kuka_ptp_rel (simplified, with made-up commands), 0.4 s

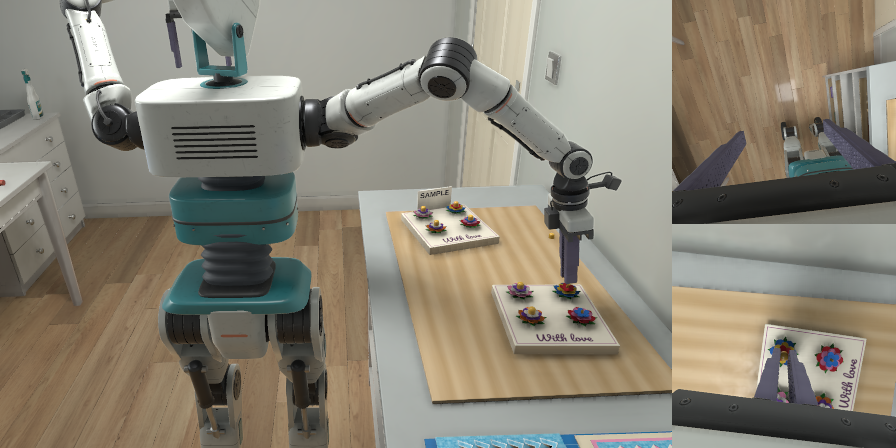R joints 50 142 -115 85 -44 42 9, -121 -725 926, 0 -15 -99, -100 1 0, 13. L joints 150 21 -120 77 143 -101 46, 419 136 1280, 0 0 -100, 0 -100 0, 128. Torso joints 389. Base. Camera -1089 -287 1560, 89 4 -46, 3 -100 -3

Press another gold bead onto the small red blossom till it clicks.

R: PTP_REL {A1 0.64, A2 -0.73, A3 -0.91, A4 -0.25, A5 -0.16, A6 -0.81, A7 0.09}
R: GRIP(0.0)
